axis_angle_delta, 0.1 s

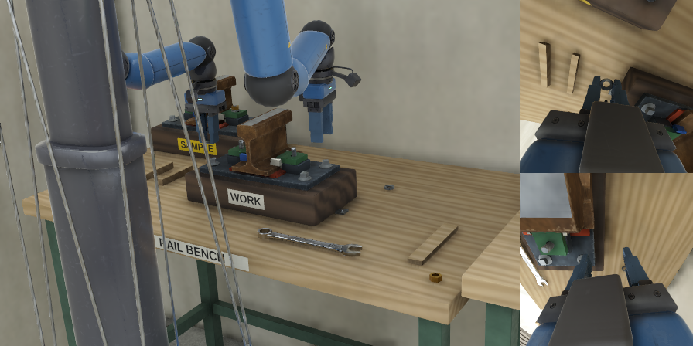R 483 -190 145, 0 0 -100, 100 1 0, 57. L 526 134 104, 0 1 -100, -5 -100 -1, 22. Base. Camera -1060 -743 631, 86 40 -33, 40 -91 -8

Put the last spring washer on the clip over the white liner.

right position: 1.2 -4.2 -2.0; rotation: 0.00 0.00 -1.00 3.5; gripper: 4.6
left position: -2.9 -3.9 2.1; rotation: 0.00 0.00 -1.00 8.5; gripper: 1.4
base: 0.0 0.0 0.0
